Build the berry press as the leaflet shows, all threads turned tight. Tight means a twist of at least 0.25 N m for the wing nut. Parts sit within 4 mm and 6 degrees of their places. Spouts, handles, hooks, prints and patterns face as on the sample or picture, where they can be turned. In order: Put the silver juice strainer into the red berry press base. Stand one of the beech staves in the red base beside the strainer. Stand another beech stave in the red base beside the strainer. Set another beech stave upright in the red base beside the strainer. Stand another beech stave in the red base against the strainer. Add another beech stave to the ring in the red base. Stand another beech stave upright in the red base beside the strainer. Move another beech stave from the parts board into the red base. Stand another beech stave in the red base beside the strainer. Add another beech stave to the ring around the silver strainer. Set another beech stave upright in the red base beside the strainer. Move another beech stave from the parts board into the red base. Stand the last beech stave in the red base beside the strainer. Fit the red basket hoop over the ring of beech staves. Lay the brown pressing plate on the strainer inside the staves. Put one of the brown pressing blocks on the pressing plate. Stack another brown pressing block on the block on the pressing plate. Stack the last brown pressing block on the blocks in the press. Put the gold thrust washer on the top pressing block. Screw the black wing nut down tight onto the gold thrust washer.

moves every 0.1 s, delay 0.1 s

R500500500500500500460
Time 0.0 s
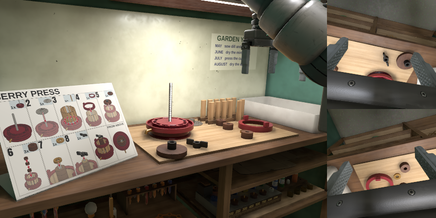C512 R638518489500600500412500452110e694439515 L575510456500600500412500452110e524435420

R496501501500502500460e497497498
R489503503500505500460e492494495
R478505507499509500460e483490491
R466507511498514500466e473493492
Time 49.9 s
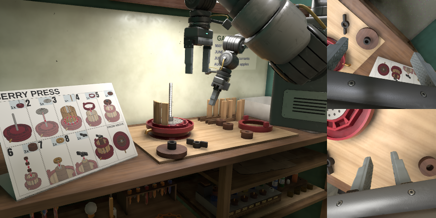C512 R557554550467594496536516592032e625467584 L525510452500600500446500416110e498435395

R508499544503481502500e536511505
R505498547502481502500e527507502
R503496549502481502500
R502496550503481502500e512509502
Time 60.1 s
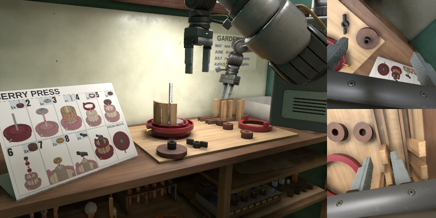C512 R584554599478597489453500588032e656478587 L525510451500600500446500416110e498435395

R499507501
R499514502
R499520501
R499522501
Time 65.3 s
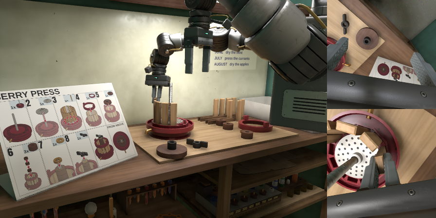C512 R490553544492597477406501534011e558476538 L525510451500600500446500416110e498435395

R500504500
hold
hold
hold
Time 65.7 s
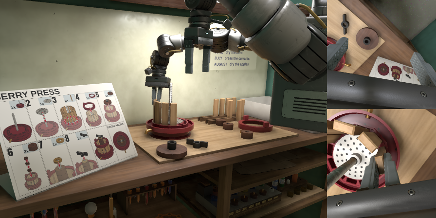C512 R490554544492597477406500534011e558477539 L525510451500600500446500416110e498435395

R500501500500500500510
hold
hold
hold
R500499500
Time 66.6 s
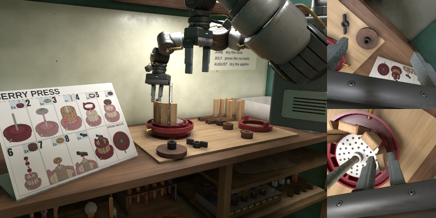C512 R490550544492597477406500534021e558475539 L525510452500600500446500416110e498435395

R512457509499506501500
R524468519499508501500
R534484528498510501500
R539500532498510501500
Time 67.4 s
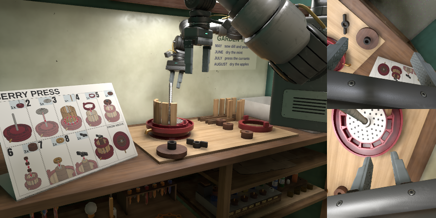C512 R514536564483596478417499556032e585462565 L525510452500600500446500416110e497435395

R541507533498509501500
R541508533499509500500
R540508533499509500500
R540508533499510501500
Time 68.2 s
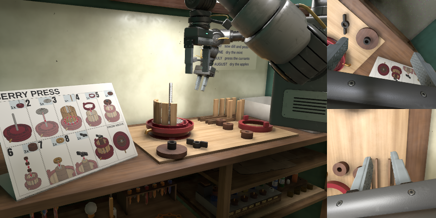C512 R549542593474594480436499577032e623469585 L525510452500600500446500416110e497435395

R540507533499509501500
R540508533499509501500
R538512531499509501500
R534517527499509501500
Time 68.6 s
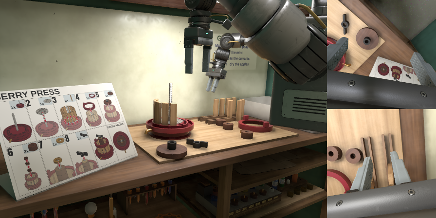C512 R568547609469593482449500586032e642475588 L525510451500600500446500416110e497435395

R522519518500508500500
R510516509500505500500
R502509502
R500503500500501500500
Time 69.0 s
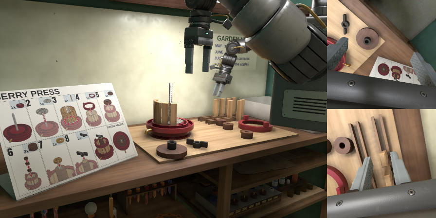C512 R574553614467593484456500590032e646479588 L525510452500600500446500416110e498435395

hold
hold
R500507500
R500514501500499501500
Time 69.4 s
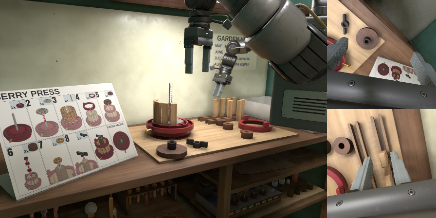C512 R574554614467593484456500590032e647480588 L525510452500600500446500416110e498435395

R500520501
R500522500
R500518500
R500510500
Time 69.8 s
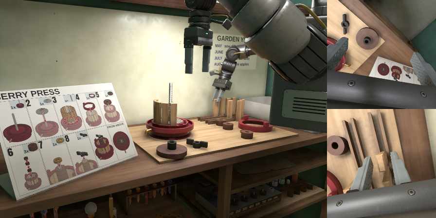C512 R574562614466593483455500589032e646483589 L525510452500600500446500416110e498435395

hold
R500500499
R500500499500500500468
R500500500
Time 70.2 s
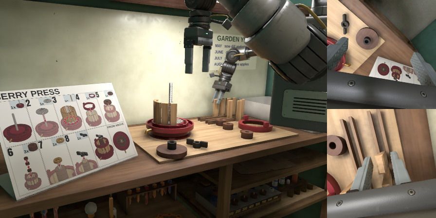C512 R574564614466593483455500589032e646485589 L525510451500600500446500416110e498435395

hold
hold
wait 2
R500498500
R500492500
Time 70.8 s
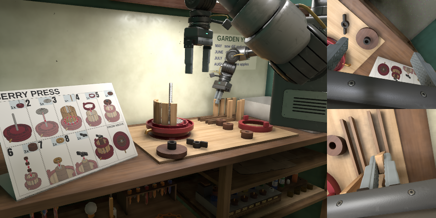C512 R574564614466593483455500589011e646485589 L525510452500600500446500416110e498435395

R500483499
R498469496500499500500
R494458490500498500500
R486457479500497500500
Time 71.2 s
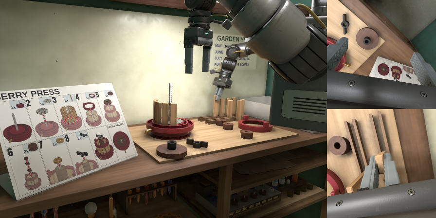C512 R574557614466593483455500589011e647482589 L525510452500600500446500416110e498435395

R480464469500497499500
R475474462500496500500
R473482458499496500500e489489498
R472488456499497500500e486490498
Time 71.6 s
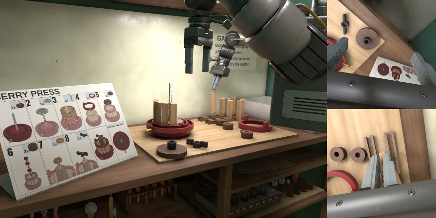C512 R566541602467593482451499587001e645475587 L525510451500600500446500416110e498435395

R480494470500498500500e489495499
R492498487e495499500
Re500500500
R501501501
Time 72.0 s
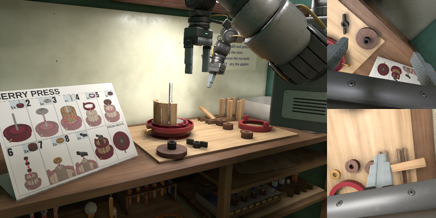C512 R558538589468593482448499586000e640472587 L525510451500600500446500416110e498435395

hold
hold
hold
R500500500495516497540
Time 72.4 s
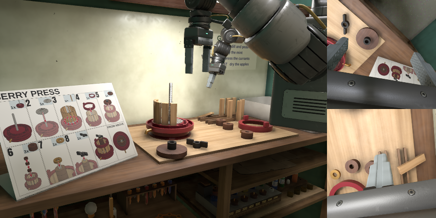C512 R558538589468593481448499585000e641472587 L525510452500600500446500416110e498435395

R500500500489531494540
R500500500487537492540
R500500501488536492540
R501504503493525495528
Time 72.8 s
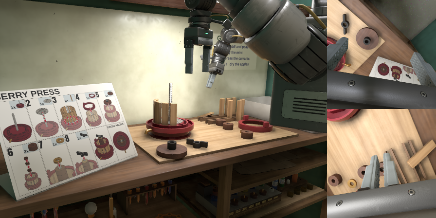C512 R558538589468593481482514597016e640474587 L525510452500600500446500416110e498435395

R503509506499514498500
R505516511502512498500
R506523516503515497500
R507526518504517497500
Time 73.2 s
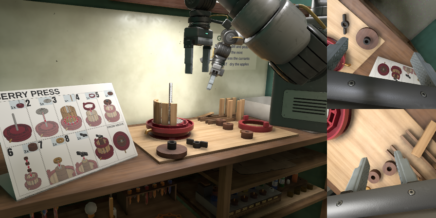C512 R559542592468594486512519597044e641476588 L525510451500600500446500416110e498435395

R507526518505518497500
R507527518505519497500e500506501
R507527517504519497500
R507526517504518497500
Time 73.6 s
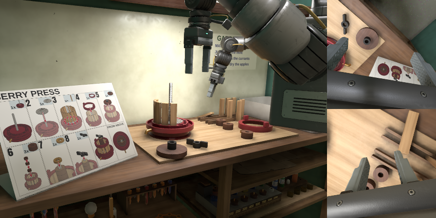C512 R562553600471596500539512591044e642480588 L525510452500600500446500416110e498435395

R507527517504518497500
R507528515504518497500
R506526512504517497500
R504520508503513497500
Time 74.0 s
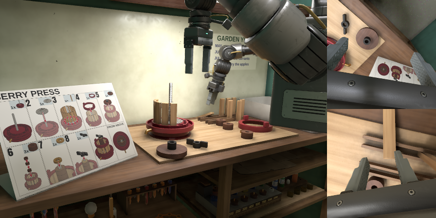C512 R565565607477597512562505578044e640484589 L525510452500600500446500416110e498435395

R502513504502508498500
R501506501
R500502500501501500500
hold
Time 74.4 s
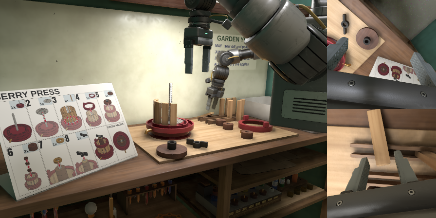C512 R566571609482597518572501569044e637487589 L525510452500600500446500416110e498435395

hold
R500506500499500501500
R500512499498501501500
R500517499498501501500
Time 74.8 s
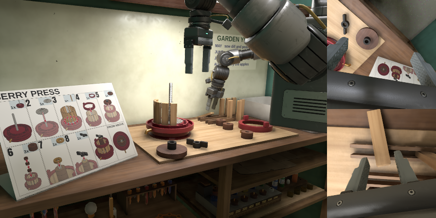C512 R566572609481596518573501569044e637487589 L525510451500600500446500416110e498435395

R499517500499501501500
R500514500
R500508500
R500503500
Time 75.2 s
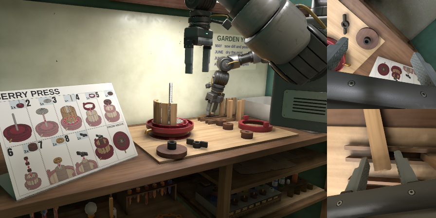C512 R566579609481597517574503567044e636491590 L525510452500600500446500416110e498435395

hold
R500500500500500500460
R500500500500500500460
R500500500500500500460
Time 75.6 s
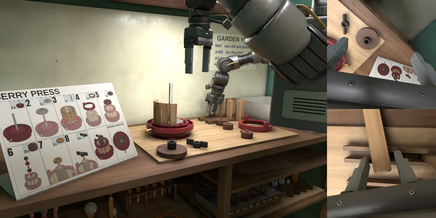C512 R566580609481597517574503567040e636491590 L525510452500600500446500416110e498435395

R500499500500500500467
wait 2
R500499499
R500492499499500500500
R500483498498501499500
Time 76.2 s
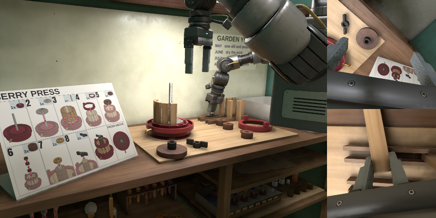C512 R566580609481597517574503567027e636491590 L525510452500600500446500416110e498435395

R500474491493504495500
R500469482489506492500e481479497
R498472474486507491500e476474495
R497478468485508491500e473473493
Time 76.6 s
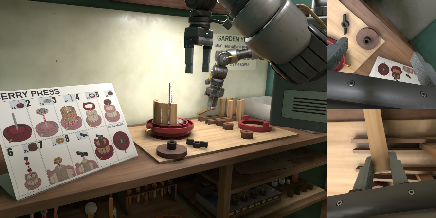C512 R566570605487599509577505563027e633486589 L525510452500600500446500416110e498435395

R497484465484508491500e475479493
R497487464484508491500e477483493
R497489462484507492500e479489494
R496491461484507492500e482495495
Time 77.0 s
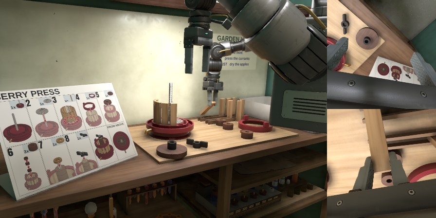C512 R565562591500599487585507552027e622476586 L525510451500600500446500416110e498435395

R495493460484508492500e483495495
R495494459484508492500e483497495
R496495460484507493500
R496496460483507493500
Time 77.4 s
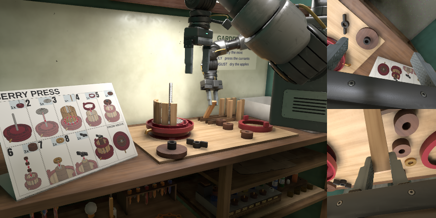C512 R563559571510592461592507539027e614475584 L525510451500600500446500416110e498435395

R495496461483508493500e491507499
R495496462484508493500e493506499
R495497462484507493500
R495499464484507493500
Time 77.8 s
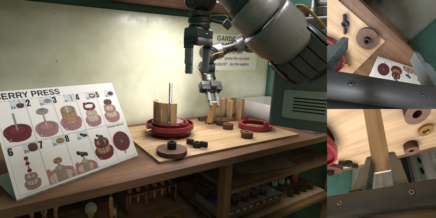C512 R561557554513578439596505527027e611479584 L525510452500600500446500416110e498435395

R495502467484508494500
R496505472485508495500
R498507481488506496500
R499507490492504498500
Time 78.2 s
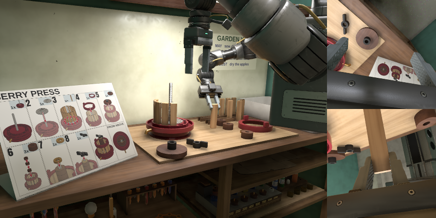C512 R560558542513563424598501517027e611487585 L525510452500600500446500416110e498435395

R499504497496502499500
hold
hold
hold
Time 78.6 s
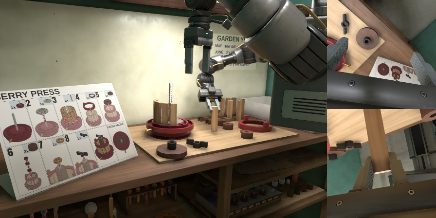C512 R559560540511557419599500514027e611491585 L525510452500600500446500416110e498435395

R500504500501500501500
R500508499
R500508499501500501500
R500506500
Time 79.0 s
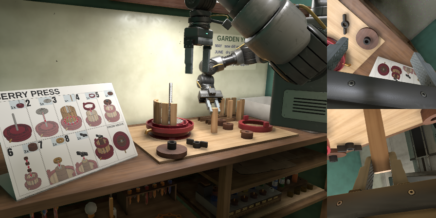C512 R559562539511558419599500514027e611492585 L525510452500600500446500416110e498435395

R500505500
R500504500
hold
hold
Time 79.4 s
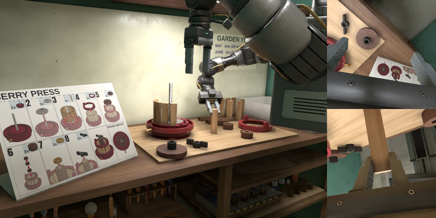C512 R559563539511558419599501514027e611493585 L525510451500600500446500416110e498435395

hold
R501505500500500500517
hold
R501505500501500500500
hold
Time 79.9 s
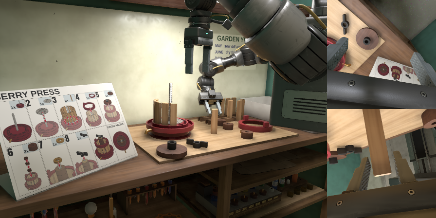C512 R559564539511558419599501514044e611494585 L525510451500600500446500416110e498435395

R500495502
R499488505
R498480509501499501500
R498473512502497503500
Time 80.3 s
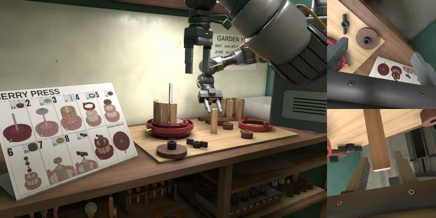C512 R559561541511559420599501514044e611492585 L525510451500600500446500416110e498435395

R500476510504494505500
R501487504506490508500
R501496499508488510500
R501500499509487511500
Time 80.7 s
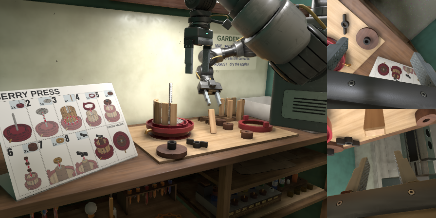C512 R559553544513565425596509525044e610483584 L525510451500600500446500416110e498435395

R501501499509487512488
R501501499509487511500
R501501499509488511500e503486498
R501501499509487511500
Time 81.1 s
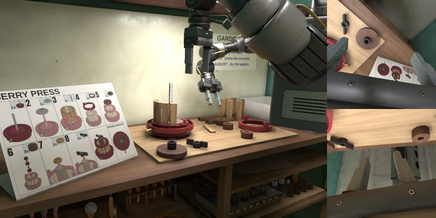C512 R559553544514578439586521547032e611476583 L525510452500600500446500416110e498435395

R500500499509487511500
R500501499509487511500
R500501500509488512500
R500501500508488512500
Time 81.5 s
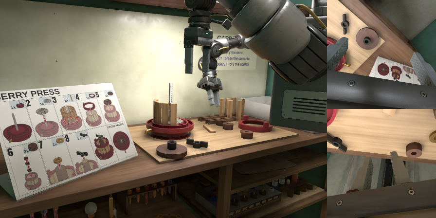C512 R560554543511586451573526563032e612473583 L525510451500600500446500416110e498435395

R500500500508487511500
R500500499509487511500
R499500499509487511500
R499501499509488511500
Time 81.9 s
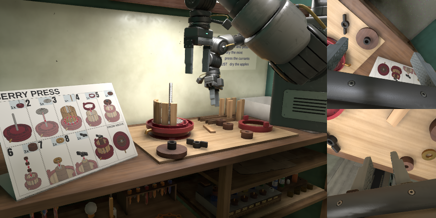C512 R559554543503594466552528581032e616469583 L525510451500600500446500416110e498435395

R499501499509488511500
R499500499508487511500
R499500500508487511500
R499501499509487511500
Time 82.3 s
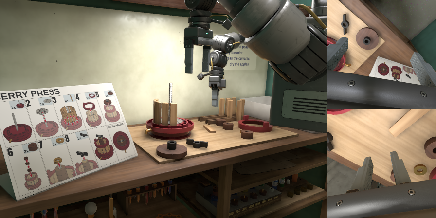C512 R559554543494597476533525591032e618468583 L525510452500600500446500416110e498435395

R499500498509488511500e506496500
R498500498508488512500
R499500499508487511500
R499500499509487511500
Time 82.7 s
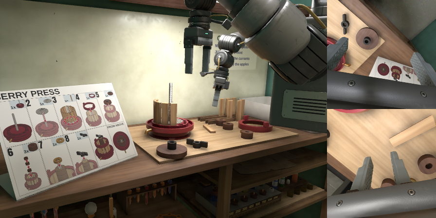C512 R558554542479597487509515598032e621468584 L525510451500600500446500416110e498435395

R498499498509488511500
R498499498507489510500
R499499498506491508500
R500500498505493507500
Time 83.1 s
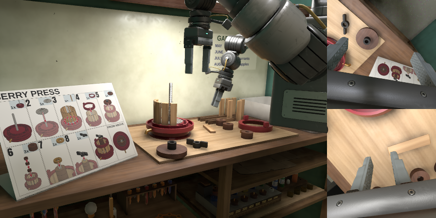C512 R558554542467594493493505600032e624469584 L525510451500600500446500416110e498435395

R500500499504495505500
hold
hold
R499500500493516499512e500496499
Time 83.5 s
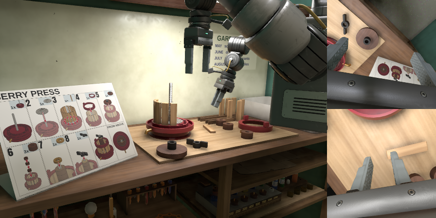C512 R558554541462592495487499599032e625470585 L525510452500600500446500416110e498435395

R500500500486532498500
R500500500484539498500
R500500500485540498500
R500500500485539498500e498497499
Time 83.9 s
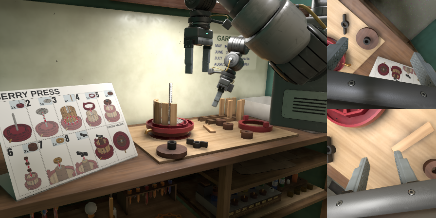C512 R558554541462593495531518593044e625469585 L525510452500600500446500416110e498435395

R500501500485537498500
R500503502492526499500
R500506504500513499500
R499511507505510498500
